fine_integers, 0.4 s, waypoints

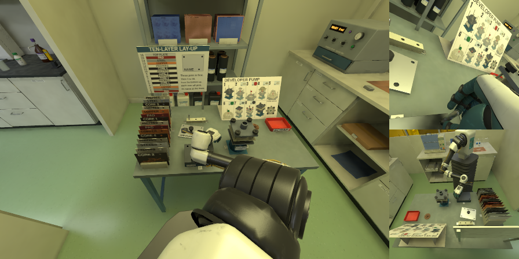R 285 -516 88, 3 -19 -98, 11 -97 20, 18, tips 15 30 124, 21 64 125, 4 62 125, -12 61 122, -28 63 109. Base. Head -52 46. Camera 40 -69 706, 43 -54 -72, -78 -62 0
28465,-51597,8754,29402,1727,248,1781,1511,3022,12428,2119,6385,12539,377,6222,12547,-1213,6110,12216,-2796,6260,10932,0,0,0,-9016,7987

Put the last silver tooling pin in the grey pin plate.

28510,-51551,9530,29401,1723,250,2179,1519,2896,12429,2117,6460,12544,373,6456,12545,-1268,6550,12114,-2785,6681,10934,-7,-9,4,-9010,7985
